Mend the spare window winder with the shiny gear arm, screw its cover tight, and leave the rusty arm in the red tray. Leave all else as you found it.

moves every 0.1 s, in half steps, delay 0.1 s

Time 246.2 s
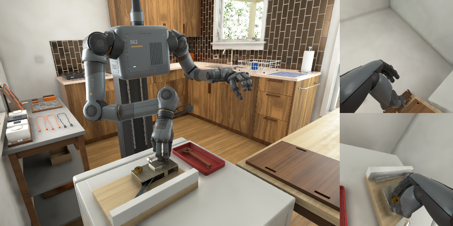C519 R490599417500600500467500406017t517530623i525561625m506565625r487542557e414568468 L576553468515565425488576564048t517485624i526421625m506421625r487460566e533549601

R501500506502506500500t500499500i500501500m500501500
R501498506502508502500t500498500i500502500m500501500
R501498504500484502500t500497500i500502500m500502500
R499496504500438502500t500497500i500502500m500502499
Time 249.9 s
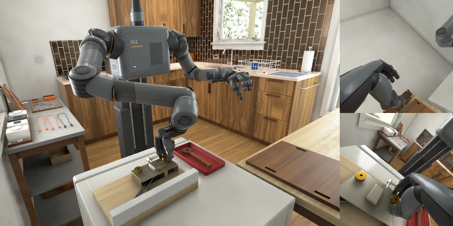C519 R488599417500600501444499583023t517527623i525566625m506568625r487540566e425527423 L576553468515565425488576563048t517485624i526421625m506421625r487460566e533549601

R498500500500508500500t501508498i500495498m500496498
R498500500500508500500t503528489i499484495m500487494r500501498
R500500500500514500500t505536484i498481493m500484492r500500497e493494496
R500498500500548500500t505534485
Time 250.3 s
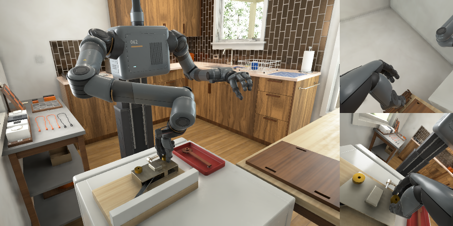C519 R488599417500600501449499586017t517530623i525564624m506564624r487541565e424527422 L576553468515565425488576563048t517485624i526421625m506421625r487460566e533549601

R500496502500586498500t505533485i498481493m500483493r500500497
R500496502502606498500t505531487i499482494m500484494r500500497
R502496500502606498500t504530487m500485494
R502496500500606498500i499484494r500500497e409496514
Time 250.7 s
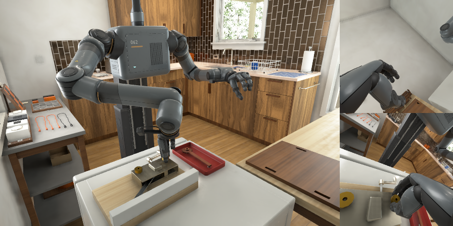C519 R488599417499600500500500600016t516531623i525563624m506564624r487540562e413528423 L576553468515565425488576563048t517485624i526421625m506421625r487460566e533549601

R502496500500608498500t504527489i499485495m500488494
R502496500502606498500t504523492i499487496m500489496r500501497
R502496500500606498500t504519494i499489497m500492497
R502496502500600498500t503516495i499491497m500493497r500501498e426498533
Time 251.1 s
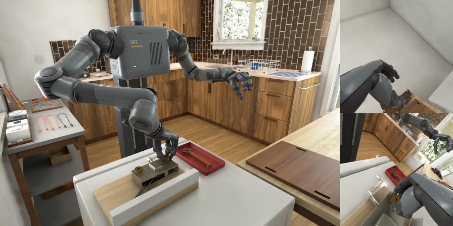C519 R488599417499600501578501562017t516530623i525564625m506564624r487541559e390527429 L576553468515565425488576563048t517485624i526421625m506421625r487460566e533549601

R501496504501594496500t502512497i499492498m500494498e440522545
R503494505503592496500t502510497i499493498m500495498r500501499
R505494505503596496500t502511497r500501499e468566565
R505496505500598498500t503514496i499493498m500493497
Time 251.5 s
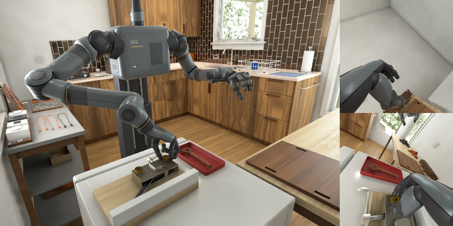C519 R488599417499600501600501505018t516529623i525563625m506565625r487542557e381531436 L576553468515565425488576564048t517485624i526421625m506421625r487460566e533549601

R505496505500604500500t503517495i499492498m500492497
R505498505500608500500t504520494i499490497m500491496
R505498503500610500500t504520493m500490495
R504498503500610500500t504519494m500490496
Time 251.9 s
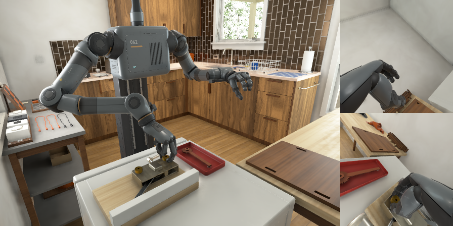C519 R489599418500600501569501427017t516530623i525563625m506565625r486542556e386556458 L575553468515565425488576564048t517485624i526421625m506421625r487460566e533549601

R504500503500610500500t504517494i499491497m500491496e597566555
R505500503500608500500
R505500503502606502500t503517495
R505500505502584502500t503518494
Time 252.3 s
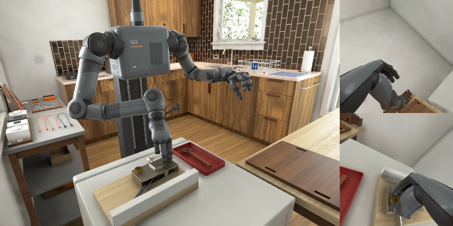C519 R489599417501600500495500400017t517530623i525563625m506565624r486542556e408567468 L576553468515565425488576564048t517485624i526421625m506421625r487460566e533549601

R505500505502542502500t503520493i499490496m500490496
Ri499489496
Rt504521493m500489495
Rt505523492i499487496m500487495
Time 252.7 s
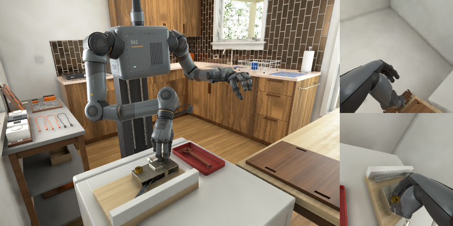C519 R490599418501600500467500406017t516530623i525563624m506565624r486542556e414568470 L576553468515565425488576563048t517485624i526421625m506421625r487460566e533549601

R503498505500502502500t502512497i499493498m500493498
R503498505500504502500t499500500i500499500m500500501
R503498505502506500500t500499500i500501500m500501500
R503498505502508500500t500498500i500501500m500501500
